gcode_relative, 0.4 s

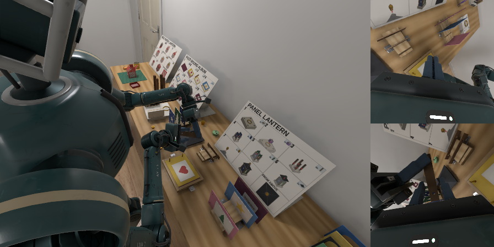R 399 169 164, 81 38 -44, -22 -50 -84, 38. L 448 142 174, 12 -69 -71, -57 -64 52, 2. Base. Camera 164 -336 714, 31 69 -66, 93 -35 7

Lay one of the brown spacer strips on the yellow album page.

T1 G91 G1 X0.3 Y0.4 Z-0.1 A0.0 B0.0 C0.0 S0.0
T2 G91 G1 X0.0 Y0.0 Z0.0 A0.0 B0.0 C0.0 S0.0
